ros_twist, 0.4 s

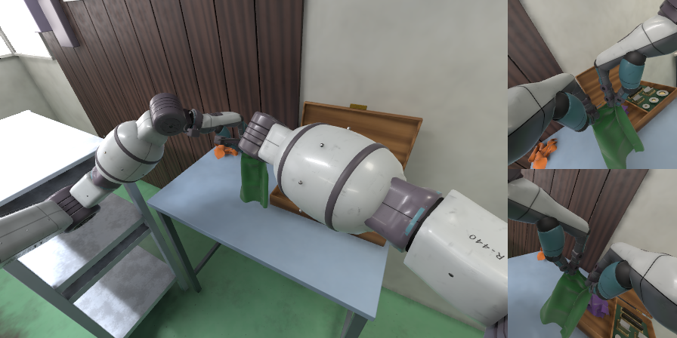R 803 13 1142, 26 24 -93, 91 25 32, 0, tips 17 54 152, 31 63 155, 6 71 152. L 802 85 1144, 26 -25 -93, -91 26 -33, 0, tips 17 -55 151, 31 -59 154, 6 -73 152. Base. Camera 289 -304 1554, 65 45 -61, 52 -85 -8

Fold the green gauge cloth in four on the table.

right_twist: {linear: {x: 0.054, y: 0.134, z: 0.003}, angular: {x: 0.00, y: 0.00, z: 0.00}}
right_gripper: {position: 0.000}
right_thumb: {thumb_x: 0.000, thumb_y: 0.000, thumb_z: 0.000}
right_index: {index_x: 0.000, index_y: 0.000, index_z: 0.000}
right_middle: {middle_x: 0.000, middle_y: 0.000, middle_z: 0.000}
left_twist: {linear: {x: 0.055, y: 0.135, z: 0.003}, angular: {x: -0.01, y: 0.00, z: 0.02}}
left_gripper: {position: 0.000}
left_thumb: {thumb_x: 0.000, thumb_y: 0.000, thumb_z: 0.000}
left_index: {index_x: 0.000, index_y: 0.000, index_z: 0.000}
left_middle: {middle_x: 0.000, middle_y: 0.000, middle_z: 0.000}
cmd_vel: {linear: {x: 0.000, y: 0.000}, angular: {z: 0.000}}
